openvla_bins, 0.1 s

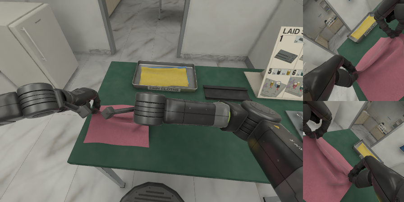R -30 49 537, 2 58 81, -13 -80 58, 0, tips 14 38 125, 23 44 124, 6 49 125, -10 43 56, -22 42 51. L -222 36 548, 0 58 81, -32 77 -55, 0, tips 18 -43 122, 20 -56 126, 6 -50 124, -10 -43 56, -22 -42 51. Base. Head 6 49. Camera 516, 0 -62 -78

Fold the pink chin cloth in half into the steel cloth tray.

128 125 126 126 127 129 0 128 128 128 128 128 128 128 128 128 128 128 128 128 128 128 128 125 125 127 128 128 0 128 128 128 128 128 128 128 128 128 128 128 128 128 128 128 128 128 128 128 128
